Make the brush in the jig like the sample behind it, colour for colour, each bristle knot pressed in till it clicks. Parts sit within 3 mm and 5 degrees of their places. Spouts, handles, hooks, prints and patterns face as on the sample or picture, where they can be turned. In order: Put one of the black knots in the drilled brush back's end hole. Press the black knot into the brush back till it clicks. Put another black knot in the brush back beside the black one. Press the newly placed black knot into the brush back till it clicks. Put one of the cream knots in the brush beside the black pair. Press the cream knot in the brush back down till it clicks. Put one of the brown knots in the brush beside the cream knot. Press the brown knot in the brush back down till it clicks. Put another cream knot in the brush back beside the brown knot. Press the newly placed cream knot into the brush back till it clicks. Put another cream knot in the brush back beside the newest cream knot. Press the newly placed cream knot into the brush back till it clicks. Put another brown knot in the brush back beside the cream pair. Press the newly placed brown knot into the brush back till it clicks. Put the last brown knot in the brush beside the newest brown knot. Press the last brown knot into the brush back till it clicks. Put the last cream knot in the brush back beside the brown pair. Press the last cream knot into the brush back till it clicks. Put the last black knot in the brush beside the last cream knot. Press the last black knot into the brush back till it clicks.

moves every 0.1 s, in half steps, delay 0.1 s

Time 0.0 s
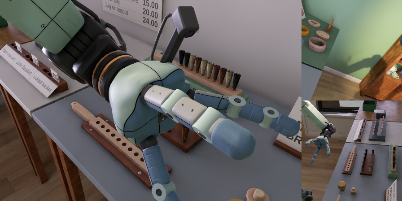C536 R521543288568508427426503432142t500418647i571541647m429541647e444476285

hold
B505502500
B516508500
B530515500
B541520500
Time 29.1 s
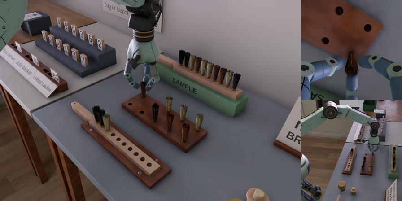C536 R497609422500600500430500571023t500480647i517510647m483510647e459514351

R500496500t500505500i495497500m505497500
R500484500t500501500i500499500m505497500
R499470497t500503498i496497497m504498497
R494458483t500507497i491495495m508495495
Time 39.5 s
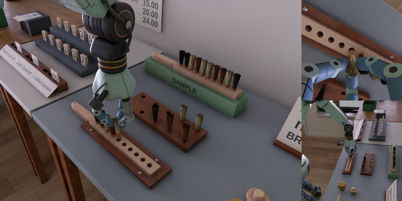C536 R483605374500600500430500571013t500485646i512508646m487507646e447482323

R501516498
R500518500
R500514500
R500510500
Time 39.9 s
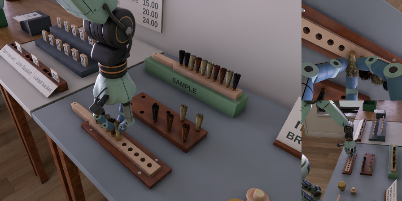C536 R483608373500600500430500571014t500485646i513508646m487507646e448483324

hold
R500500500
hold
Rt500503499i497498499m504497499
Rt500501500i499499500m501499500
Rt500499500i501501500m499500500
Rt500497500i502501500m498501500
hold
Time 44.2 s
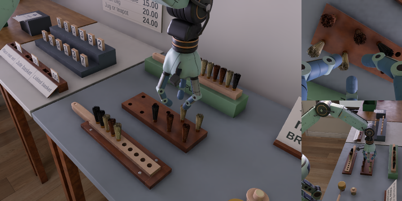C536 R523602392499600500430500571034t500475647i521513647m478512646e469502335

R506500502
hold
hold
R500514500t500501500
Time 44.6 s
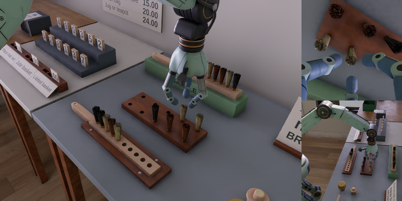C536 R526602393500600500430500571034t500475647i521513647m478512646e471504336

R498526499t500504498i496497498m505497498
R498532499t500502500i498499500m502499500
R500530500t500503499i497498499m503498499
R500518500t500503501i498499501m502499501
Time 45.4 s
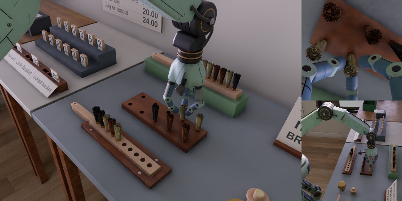C536 R525609393500600500430500571021t500482647i516509647m484509647e472507338

R502496501t500506500i495497500m505497500
R502484501t500501499i499499499m501499499
R498472499t500504498i495497497m505497497
R485458494t500507495i491495494m509495494
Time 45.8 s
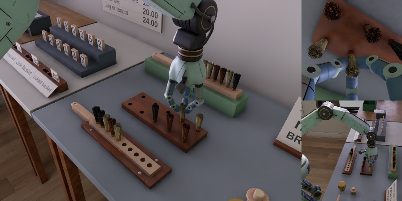C536 R526607393500600500430500571016t500485647i514508647m486508647e472507337

R468452489t500507496
R443464481i492496496m508495496
R421482472t500506498
R415496459
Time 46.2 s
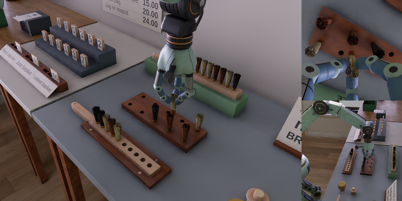C536 R516599390500600500430500571013t500487646i513507646m487508646e466498333

R420504448
R425508441
R425510441
R429512445
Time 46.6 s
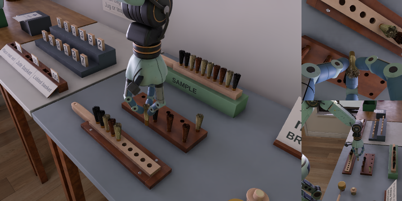C536 R499600378501600501430500571012t500487646i513507646m487508646e455486326

R436516450
R458520466
R481522484
R495514496
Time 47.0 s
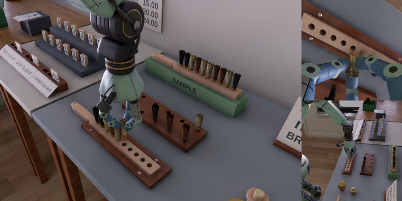C536 R487604369500600501430500571012t500487646i513507646m487508646e448481320

hold
hold
R500500500
hold
R498502499
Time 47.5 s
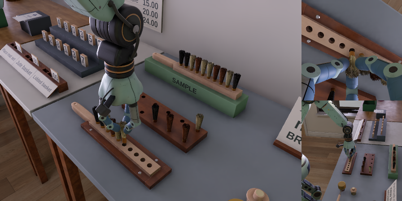C536 R487605369500600500430500571012t500487646i513507646m487508646e449481321

R499506497
R499510497
R499514497
R500516500
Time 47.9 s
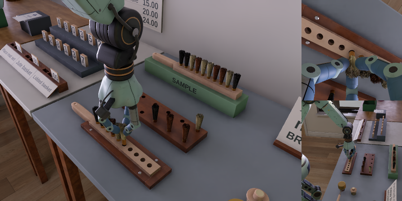C536 R487607369500600500430500571012t500487646i513507646m487508646e449481321

R500516500
R500510500
hold
hold
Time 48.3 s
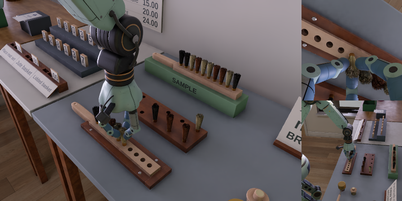C536 R487609369500600500430500571012t500487646i513507646m487508646e450483323

Rt500505498i495498498m505496498
Rt500502499i498499499m502499499
Rt500499500i501500500m499501500
Rt500496500i503501500m497502500
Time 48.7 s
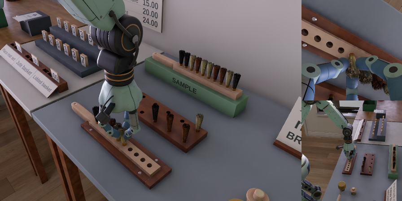C536 R487609369500600500430500571013t500487647i513508646m487508646e450483323

Rt500496500i503502500
Rm498501500
Rt500497500i501501500
hold
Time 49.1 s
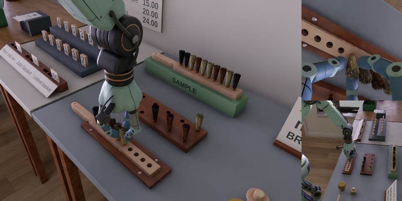C536 R487609369500600500430500571020t500483647i516509646m484510646e450483323

R500498500
R500488500
R500478500m499500500
R501478503
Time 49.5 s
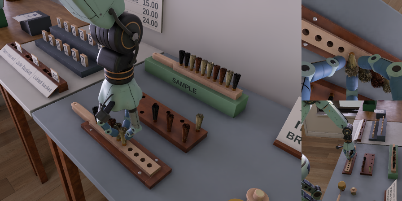C536 R487608368500600500430500571022t500481647i516509646m484510646e450482322

R500482504t500505500i497498500m503498500
R498490504
R499496502t500505500m504498500
R500500500t500503500i497498500m504498500
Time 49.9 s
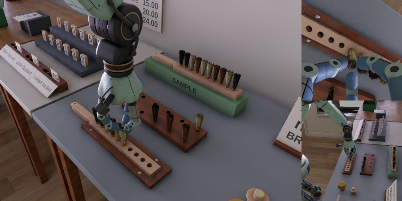C536 R487604369500600500430500571016t500485647i514508646m486508646e448481321

R500504500t500502499i498499499m502499499
R500512500t500503498i496498498m504498498
R500520500t500501500i499500500m501499500
R500522500t500502499i498499499m503498499
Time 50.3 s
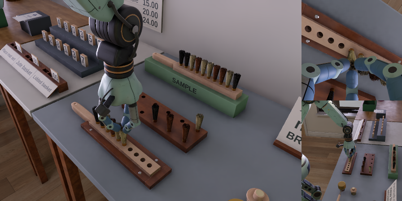C536 R487605369500600500430500571009t500488645i511507645m489507645e449481321

R498528499t500502500
R498534499
R498536499
hold
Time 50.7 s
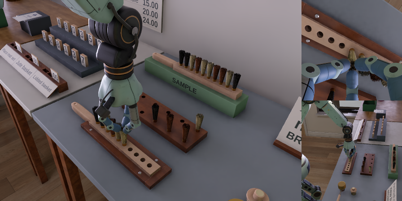C536 R487606369501600501430500571009t500489645i512507644m489507645e449481322

hold
R498520499t500504499i494496498m506495498
R498504499t500505499i492495498m508494497
R497492501t500501499i496498498m504497498
R504482502t500491501i505503501m494503501
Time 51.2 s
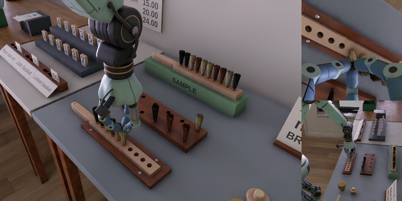C536 R487605369500600500430500571007t500490645i511506645m490506645e449481321

R523476512t500486501i511506501m489507501
R547478522t500487502i511507502m488507502
R571492533
R587502542i503502501
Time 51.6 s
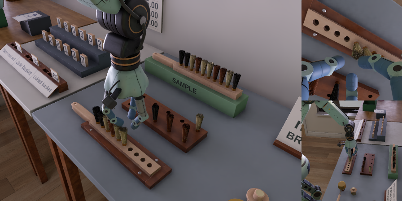C536 R492601372500600500430500571027t500478646i518510646m482510646e450482321

R590506543
R585506541
R561504529
R540504518
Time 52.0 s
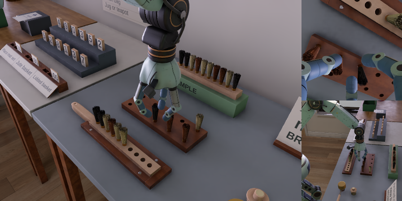C536 R510602381500600500430500571034t500475647i521513647m478512647e461491328

R520502510
hold
hold
hold
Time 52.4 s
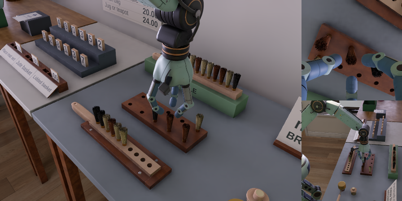C536 R516602383500600500430500571034t500475647i521513647m478512647e464495330

R500514500t500502499i497498499m502499499
R500526500t500506498i493496497m507496497
R500532500t500502499i498499499m502499499
R500528500t500503499i496497499m504498499
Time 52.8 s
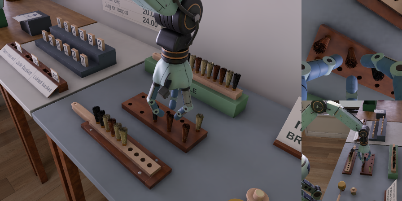C536 R516605383500600500430500571029t500477646i519511646m480511646e465496331

R498518499t500502501i499499502m501500502
R500508500
Rt500502501i498499501m502499501
R500502500t500504500i496498500m504498500
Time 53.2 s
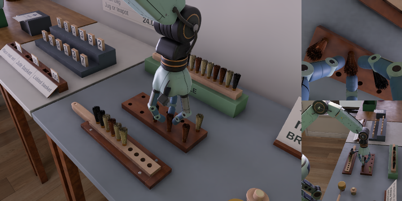C536 R516609383500600500430500571023t500480646i516509647m483510646e466497332

R500500500t500504500i495497500m504497500
R500496500t500504500i496498500m504498500
R500482500t500499500i499499500m500499500
R497466497t500503498i495497497m504497497
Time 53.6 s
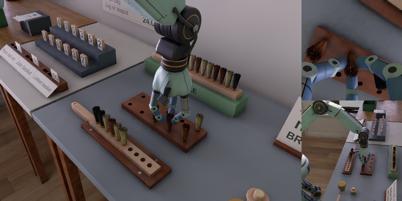C536 R516609383500600500430500571016t500484647i513508647m486508647e466497332

R482458486t500506497i491495495m508495495
R460460471m508496496
R436476455i493496496
R420496441
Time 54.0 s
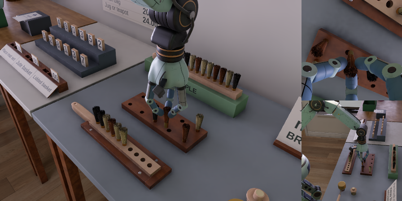C536 R512601380500600500430500571014t500484646i512507646m487507646e461491328

R418508441
R424512443
R449518462
R472524480
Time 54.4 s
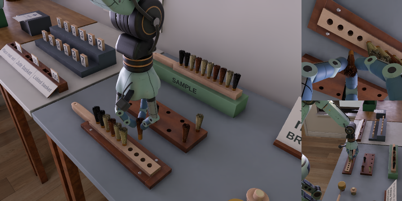C536 R495602368501600501430500571013t500485646i512507646m487507646e451481320

R490518494
R499506497
hold
hold
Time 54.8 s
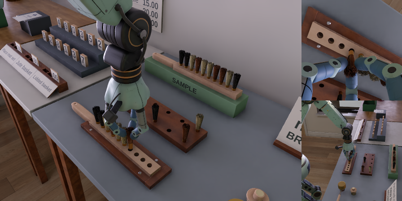C536 R491605365500600500430500571013t500485646i512507646m487507646e450481319

R499502502
R497504501
R498510499
R498514499
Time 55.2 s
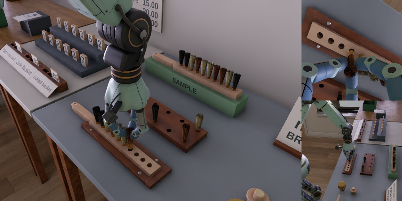C536 R491606365500600500430500571013t500485646i512507646m487507646e450481320

R500518500
R500516500t500505498i494495497
R500510500
hold
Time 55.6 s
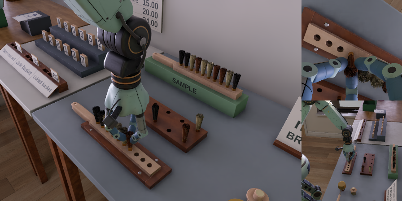C536 R491609365500600500430500571013t500485646i512506646m487507646e452482321

hold
Rt500504498i495497497m504498498
Rt500501499i498499499m501499499
Rt500499500i501501500m499501500
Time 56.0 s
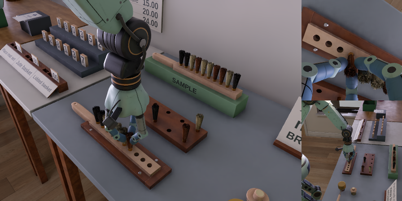C536 R491609365500600500430500571013t500485646i512506646m487507646e452482321

Rt500497500i503501500m498501500
Ri502501500m498501500
hold
R500498500i502502500
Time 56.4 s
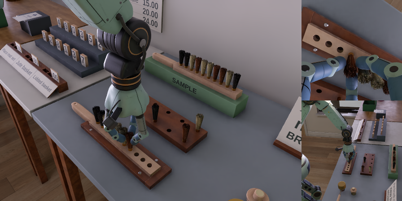C536 R490609365500600500430500571018t500482646i514507646m485508646e452482321

R500488500i502502500m499501500
R500478500t500499501m499501501
R502478501m499501501
R501482503t500504501i496498501m503498501
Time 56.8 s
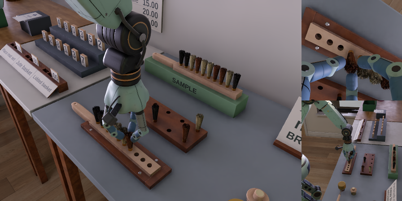C536 R490606365500600500430500571021t500481646i516509646m484509646e451481320

R501488503t500505500i496498500
Rt500505500i496498500m505497500
Rt500503499i497498499m503498499
R500506500t500504499i495497498m505497498
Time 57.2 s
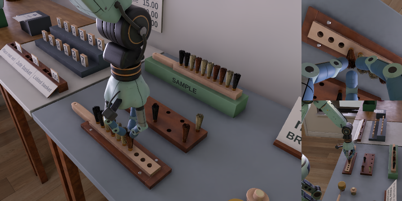C536 R491604365500600500430500571013t500486647i512507647m488507647e450481319

R500514500t500502499i498499499m503499499
R500518500t500502499i497498498m504498498
R500524500t500502499
R499530497
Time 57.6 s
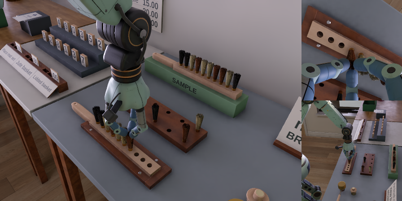C536 R491605365500600501430500571008t500488645i510506645m490506645e450481320

R499534497
R498538499i497499500
hold
hold
R498520499t500502500i495498499m504497499
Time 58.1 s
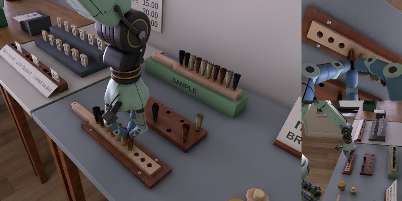C536 R491606365501600501430500571007t500489644i511506644m490506645e450481320

R500504500t500503500i494497498m506496498
R500490500t500499500i498499499m502499499
R506480500t500491501i505503501m494503501
R532476507t500486501i511506501m488507501
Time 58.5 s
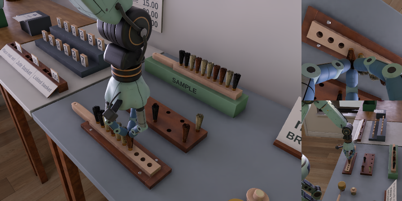C536 R491604365500600500430500571006t500489645i510506645m491505645e450481319

R561482514t500488502i511507502m488507502
R586492522
R600502526
R602506525
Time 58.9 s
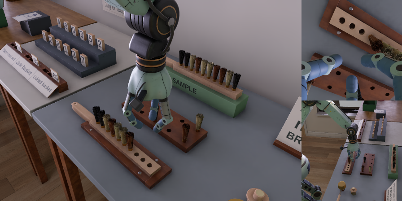C536 R506601369500600500430500571032t500475647i521512646m479512646e455484321

R594506523
R570506518
R546504510
R522502505
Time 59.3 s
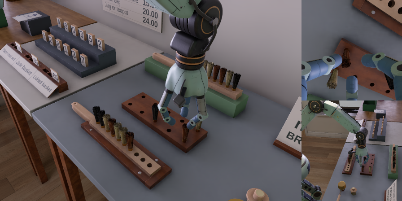C536 R524602373500600500430500571034t500475647i521513646m479513647e467493326

hold
hold
hold
R500512500t500503499i497498499m503498499
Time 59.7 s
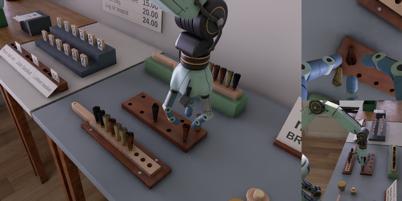C536 R525602374500600500430500571034t500475647i521513646m479513647e468494326

R500526500t500507497i493496497m507496497
R500530500t500502499i498499499m502499499
R500528500t500504499i496497499m504497499
R500518500t500501502i499499502m501499502
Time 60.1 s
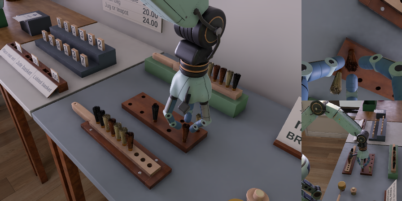C536 R525607374500600500430500571025t500479645i517510645m483510645e470496328

R500508500
R500504500t500502501i498499501m502499501
Rt500505500i496498500m504498500
Rt500505500i496498500m504498500
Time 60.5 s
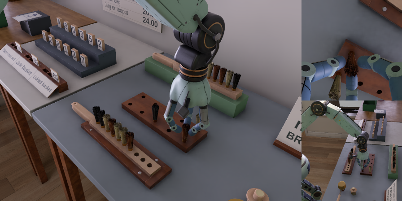C536 R525609374500600500430500571020t500482647i515509646m485509647e470497328

R500496500t500505500i496498500m504498500
R500480500t500502499i498498499m503498499
R496464498t500505497i494496496m507496496
R476458490t500506496i491495494m509495494
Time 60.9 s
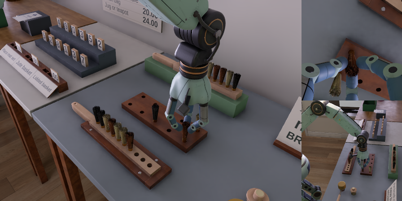C536 R525606374500600500430500571016t500485647i514508647m486508647e470497328

R450462480i492496496
R422476468m507496496
R406498461
R401508457m506496497
